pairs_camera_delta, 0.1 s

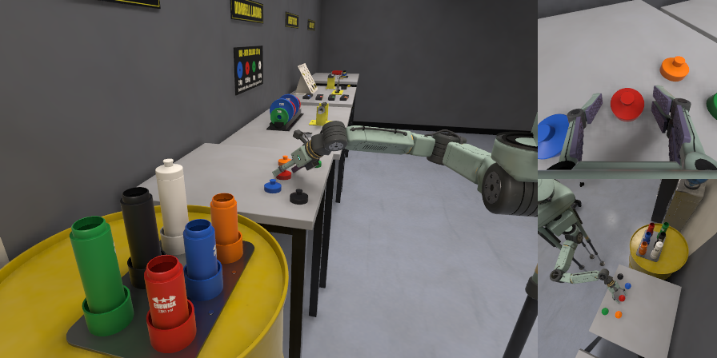R 57 -34 1165, -55 37 74, 70 -28 66, 78. Base. Camera 452, 0 -92 -39

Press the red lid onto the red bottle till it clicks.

position x=+0 y=+3 z=+1 grip=-38 | base forward=+0 left=+0 turn_left=+0.0
